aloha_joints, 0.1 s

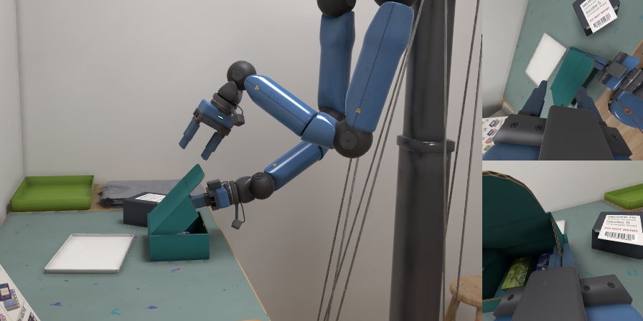R joints -30 -6 72 -104 -31 115, 539 -80 88, 97 -2 -23, -3 -100 -3, 6. L joints -31 8 115 -10 -92 -48, 515 4 259, 52 -10 -85, -83 -27 -48, 60. Torso joints 801. Base. Camera 684 1647 527, -17 -97 -18, -99 17 2
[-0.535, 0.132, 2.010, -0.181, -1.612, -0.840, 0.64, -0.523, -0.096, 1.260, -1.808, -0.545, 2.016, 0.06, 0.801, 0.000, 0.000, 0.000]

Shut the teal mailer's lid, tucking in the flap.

[-0.570, 0.290, 1.771, -0.198, -1.675, -0.991, 0.68, -0.524, -0.095, 1.258, -1.809, -0.545, 2.018, 0.00, 0.801, 0.000, 0.000, 0.000]
